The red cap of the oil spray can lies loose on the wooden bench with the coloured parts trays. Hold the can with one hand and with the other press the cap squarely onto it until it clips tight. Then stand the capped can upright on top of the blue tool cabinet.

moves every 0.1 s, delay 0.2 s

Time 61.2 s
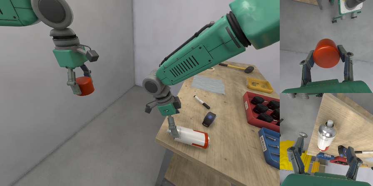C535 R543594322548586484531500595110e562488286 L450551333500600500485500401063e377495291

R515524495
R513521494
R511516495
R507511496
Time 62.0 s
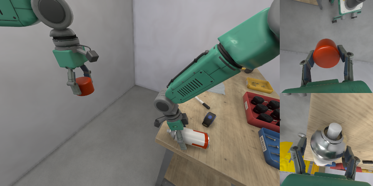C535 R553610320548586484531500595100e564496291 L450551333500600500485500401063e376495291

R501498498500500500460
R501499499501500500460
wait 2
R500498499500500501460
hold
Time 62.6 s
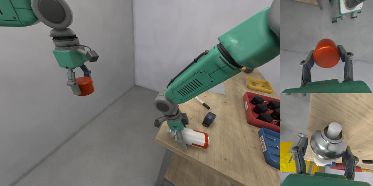C535 R553610319548586485531500595085e564496291 L450551333500600500485500401063e376495291

hold
R501497499
R501492499
R501486499
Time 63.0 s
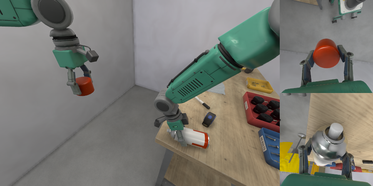C535 R553610319548587484531500595067e564496291 L450551333500600500485500401063e376495291

R501480499502501505500
R500477500503501510500e527485491 L502498497
R501478500505500514500e535485490 L508498497
R502483500505500516500 L516498497
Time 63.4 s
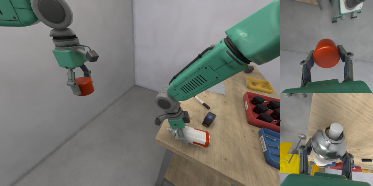C535 R553605319542590486532500595067e570490287 L450551333500600500485500401063e376495291

R503485500506500517500 L529499496
R502485501506501517500 L541500495
R501485501506501517500 L550500494e539490520
R502485501506500517500 L553500494e543491520
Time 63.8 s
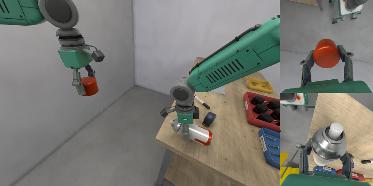C535 R553600320522597493532500595067e583485283 L456551332500600500485500401063e381492294

R502485500506500518500 L554500494e546492518
R501484500506500518500 L554500493e547494515
R501483500506500517500 L555500493e549496514
R502483501505500517500 L554500494e550498512
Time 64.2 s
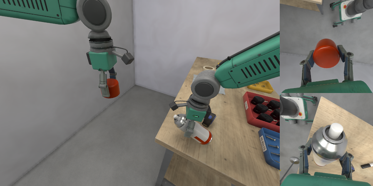C535 R553595321496600502532499595067e601483276 L478551331499600500485500401063e399487301

R502484501505501517500 L553500494e550499510
R502486501506501517500 L553501494e551502508
R502488501506500517500 L553500494e552504506
R502490501506500518500 L553500493e552507503
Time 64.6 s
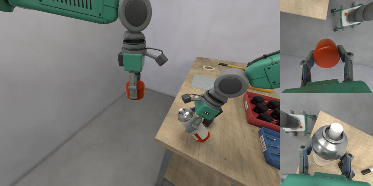C535 R553589322470595510533500594067e620488269 L501552329500600500485500401063e420485306

R501493501506501518500 L553500494e553509501
R500495500506501517500 L552501494e553511498
R499496500506500517500 L552500494e553513496
R499497500507500517500 L550500494e553516493
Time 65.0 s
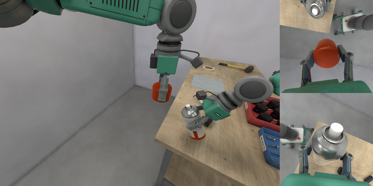C535 R554586323446582519534500594067e636500261 L524553327499600500485500401063e442487307

R499497500507501518500 L547500495e551517490
R500498500506501517500 L542500495e547519489
R500498500505500514500 L530499496e536517491
R500497500503500509500 L517499497
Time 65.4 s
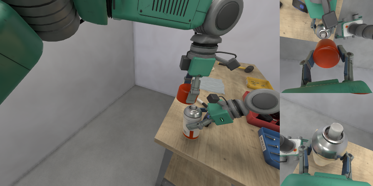C535 R554586324427563527534500594067e649519255 L546554325499600500485500401063e464492303

R498497500502500505500 L505499498
L499498498
hold
R498496498
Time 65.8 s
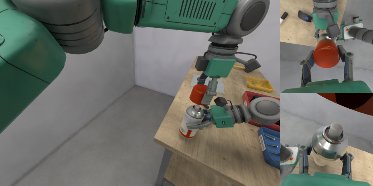C535 R554587325419550530535500594067e653532251 L556554324500600500485500401063e472496300

L498498499
hold
R499497498
R498496498
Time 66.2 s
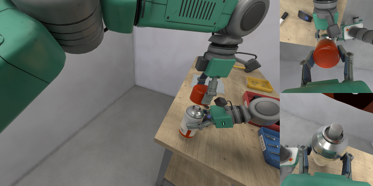C535 R554586325418550530534500594067e653532250 L556554324500600500485500401063e473496300

hold
hold
hold
R499503498 L499502498
R499509498 L499507498
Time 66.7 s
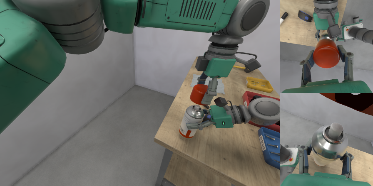C535 R554586324418550530534500594067e653532250 L556554324500600500485500401063e473496300

R499511499 L500514498
R499509499 L500517498
R499508498 L500515497
R499506498 L500509497
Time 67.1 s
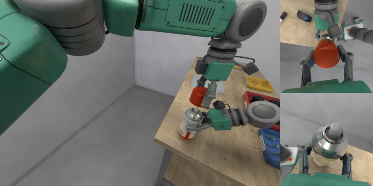C535 R554590324418549530534500594067e653534251 L556557324500600500485500401063e473497301

L499504498
R499500499
hold
hold
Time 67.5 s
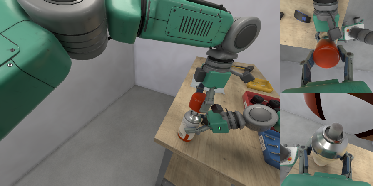C535 R554593324419550530534499594067e653536252 L557562323500600500485500401063e474499302

hold
hold
L498498499
L497498499
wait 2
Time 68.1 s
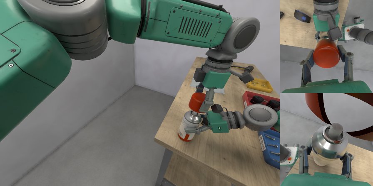C535 R554593325419550530534499594067e653536252 L557562324500600500485500401063e474499302

hold
L499505499
L499513499
L499522499
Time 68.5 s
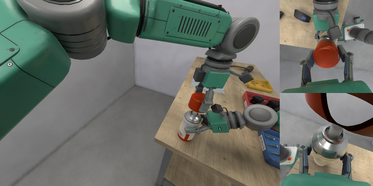C535 R554593325419550530534499594067e653536252 L557563324500600500485500401063e474499302

L499526499500500500490e505516507
L499523499
L499515500
L498510499
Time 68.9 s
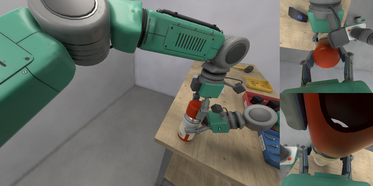C535 R554594325419550530534499594067e653536252 L557573324500600500485500401064e475503304

L499508498
L499508499
L499511499
L500513499
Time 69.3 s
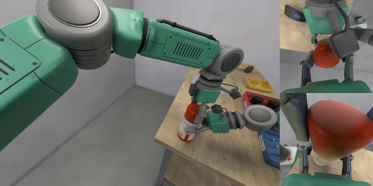C535 R554594325419550530535499594067e654536252 L557577324500600500485500401066e475505305

L500516499
L500517499
hold
hold
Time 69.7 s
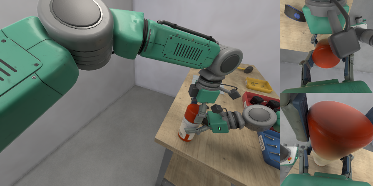C535 R555594325419550530534499594067e654537253 L557577324500600500485501401066e476506306

L500512499
L500507499
L500502499
L500498499
hold
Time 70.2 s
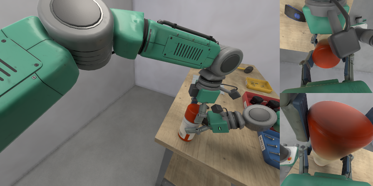C535 R555594325419550530534499594067e654537253 L557577324500600500485500401066e476506305

L499497498
hold
hold
L499500499
